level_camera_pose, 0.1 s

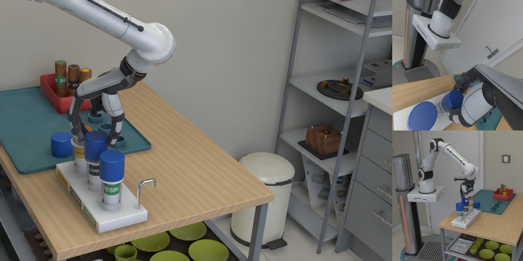R -183 735 1361, 0 100 -1, -94 1 34, 53, tips 20 29 176, 33 104 178, 9 103 178, -15 61 80, -31 60 72. Base. Camera 915, 4 46 89, 100 -8 0
R454684590500600499406501534053t500500500i500500500m500500500r500500500l500500500 B500500500

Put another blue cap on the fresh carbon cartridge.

R454684590500600499400500510055t501499500i500502500m500502500r500500499l501500500
